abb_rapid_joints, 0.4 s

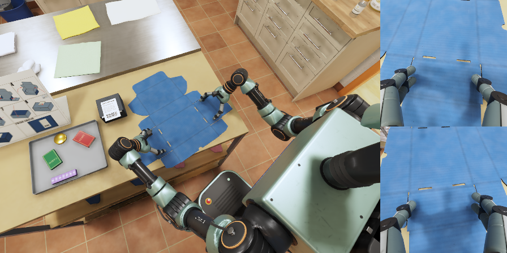R joints 10 10 104 44 -97 24, 501 -152 909, 19 56 -81, 97 -24 6, 107, tips 0 -63 145, 12 61 147, -12 62 146. L joints 26 10 79 47 -103 3, 553 174 906, 1 -59 -81, -100 6 -6, 108, tips 0 63 145, 12 -61 147, -12 -62 147. Torso joints 760. Base. Camera 223 277 1780, 28 -30 -91, -69 -72 2
T_ROB_R: MoveAbsJ [9.7,9.5,103.7,43.8,-97.0,24.1], vmax, fine, tool0;
T_ROB_R: g_MoveTo 107.3;
T_ROB_R: Set_thumb [0.0,-62.8,145.5];
T_ROB_R: Set_index [11.5,61.4,146.5];
T_ROB_R: Set_middle [-11.5,62.0,146.4];
T_ROB_L: MoveAbsJ [26.2,10.4,79.3,46.9,-103.0,2.6], vmax, fine, tool0;
T_ROB_L: g_MoveTo 107.5;
T_ROB_L: Set_thumb [0.0,63.1,144.9];
T_ROB_L: Set_index [11.5,-61.4,146.6];
T_ROB_L: Set_middle [-11.5,-61.7,146.5];
Set_torso [759.9];
Set_base [0.0,0.0,0.0];

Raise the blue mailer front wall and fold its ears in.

T_ROB_R: MoveAbsJ [10.0,9.4,100.2,43.7,-95.3,21.5], vmax, fine, tool0;
T_ROB_R: g_MoveTo 108.0;
T_ROB_R: Set_thumb [0.0,-62.9,145.8];
T_ROB_R: Set_index [11.5,61.7,146.4];
T_ROB_R: Set_middle [-11.5,62.5,146.1];
T_ROB_L: MoveAbsJ [26.1,10.0,77.0,46.0,-101.2,1.0], vmax, fine, tool0;
T_ROB_L: g_MoveTo 107.8;
T_ROB_L: Set_thumb [0.0,63.1,145.5];
T_ROB_L: Set_index [11.5,-61.8,146.5];
T_ROB_L: Set_middle [-11.5,-62.1,147.0];
Set_base [0.0,-0.1,0.0];
